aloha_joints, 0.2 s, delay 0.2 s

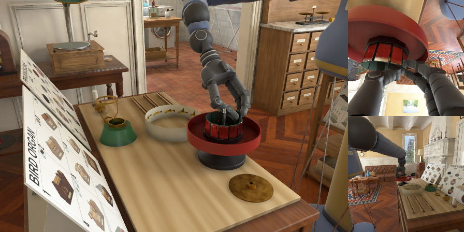R joints 83 43 -94 115 -41 14 -25, 640 57 143, -13 73 -67, -99 -17 1, 0, tips 0 -10 176, 15 10 178, -15 9 178. Torso joints 737. Camera 1069 731 493, -30 -86 -42, -94 33 0
[1.443, 0.747, -1.647, 2.015, -0.723, 0.236, -0.439, 0.00, 0.000, -0.010, 0.176, 0.015, 0.010, 0.178, -0.015, 0.009, 0.178, 0.737]

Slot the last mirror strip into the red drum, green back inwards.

[1.444, 0.745, -1.652, 2.001, -0.731, 0.264, -0.464, 0.00, 0.000, 0.018, 0.159, 0.015, -0.013, 0.166, -0.015, -0.015, 0.166, 0.737]
